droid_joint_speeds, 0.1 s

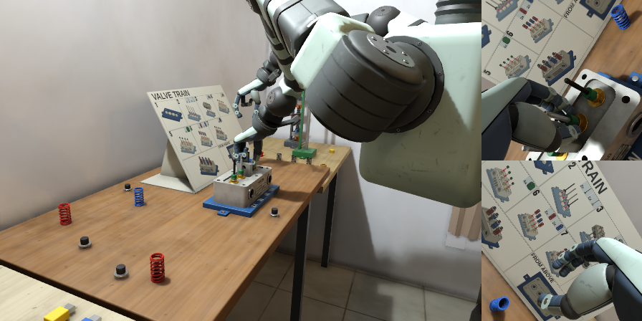R joints 121 23 46 69 31 -23 -59, 662 -153 190, 0 1 -100, 86 52 0, 34, tips 12 16 104, 20 63 105, 5 63 105, -8 34 55. L joints 126 -14 47 99 55 4 30, 503 -18 87, 0 0 -100, -98 -21 0, 12, tips 12 -27 104, 20 -52 105, 5 -52 105, -8 -34 52. Torso joints 713. Base. Camera -137 584 350, 72 -64 -27, -66 -75 3

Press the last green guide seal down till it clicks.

[0.00, 0.00, 0.00, -0.01, 0.00, 0.00, 0.00, 0.58, 0.000, 0.000, 0.000, 0.000, 0.000, 0.000, 0.000, 0.000, 0.000, 0.000, 0.000, 0.000, 0.11, 0.02, 0.09, 0.09, 0.05, -0.06, 0.04, 0.83, 0.000, 0.000, 0.000, 0.000, -0.014, 0.000, 0.000, -0.014, 0.000, 0.000, 0.000, 0.019, -0.001, 0.000, 0.000, 0.00]
